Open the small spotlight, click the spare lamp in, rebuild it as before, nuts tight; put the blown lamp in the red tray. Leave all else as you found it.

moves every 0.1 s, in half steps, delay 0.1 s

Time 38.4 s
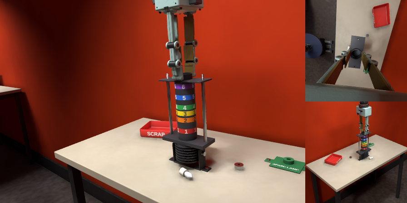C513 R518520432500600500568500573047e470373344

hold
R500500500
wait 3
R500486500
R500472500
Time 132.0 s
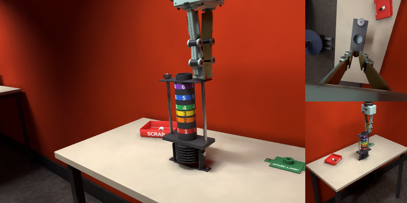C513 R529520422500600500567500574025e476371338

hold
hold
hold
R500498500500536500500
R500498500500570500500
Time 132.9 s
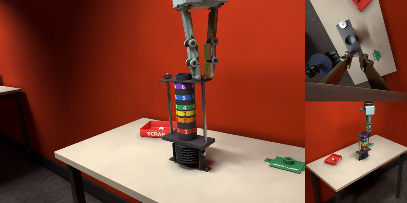C513 R529520422500600500599500514025e476371338

R500500500500588500500
R500500500500580500500
R500500500500552500500
hold
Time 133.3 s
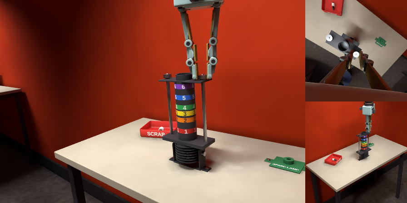C513 R529520422500600500593500462025e476371338

hold
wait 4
R500500500500502500511
hold
hold
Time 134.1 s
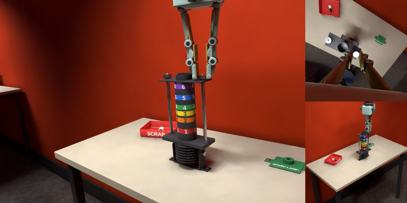C513 R529520422500600500593500462031e476371338

hold
R500492500
R500476500
R497456497
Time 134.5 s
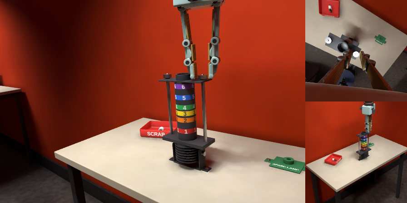C513 R529518422500600500592500461036e476371337

R493438493
R490434487500500500540
R487448485500500500540
R480458478500500500540
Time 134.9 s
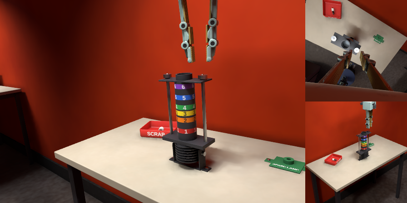C513 R527506419500600501592500461042e472364331

R468454467499500501540
R458448454499500501540
R452456449499500501540
R457472456499500501540
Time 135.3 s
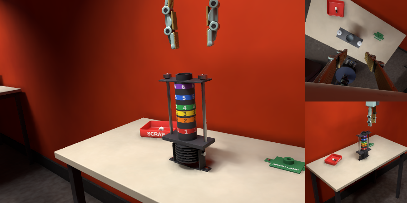C513 R519497411501600501592500461090e465354322

R473484471499500501530
R488496486
R497502494
hold
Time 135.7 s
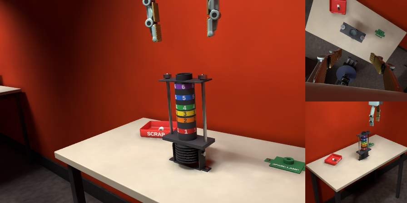C513 R515495407500600501592500461120e462351319

hold
R500502500
hold
hold
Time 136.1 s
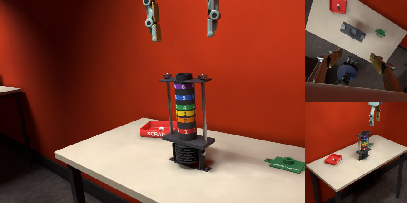C513 R515495407500600500592500461120e462351319

hold
hold
hold
hold
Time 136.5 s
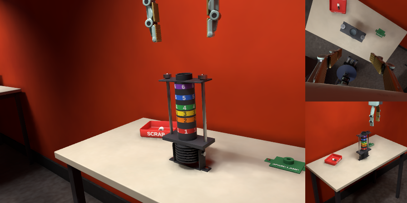C513 R515495407500600500592500461120e463351319

hold
hold
hold
hold
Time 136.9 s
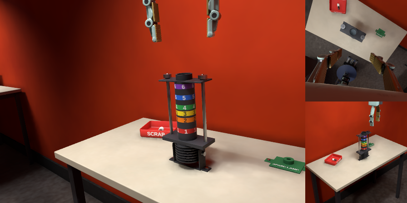C513 R515495407500600500592500461120e463351319

done
